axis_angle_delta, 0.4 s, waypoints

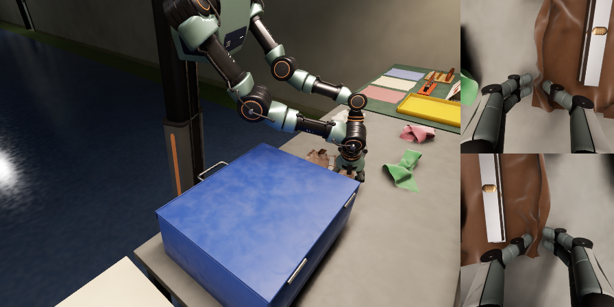R 598 -81 844, 13 33 -94, 99 -2 13, 16, tips 0 -17 145, 12 16 146, -12 16 146. L 615 82 846, 13 -29 -95, -99 -2 -13, 16, tips 0 17 145, 12 -16 146, -12 -16 146. Base. Camera 468 -963 1458, -29 79 -54, 94 35 0

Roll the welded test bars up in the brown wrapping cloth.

right position: -0.1 0.0 2.2; gripper: 1.6; thumb: 0.0 0.0 0.0; index: 0.0 0.0 0.0; middle: 0.0 0.0 0.0
left position: -0.1 0.0 2.2; thumb: 0.0 0.0 0.0; index: 0.0 0.0 0.0; middle: 0.0 0.0 0.0
base: 0.0 0.0 0.0
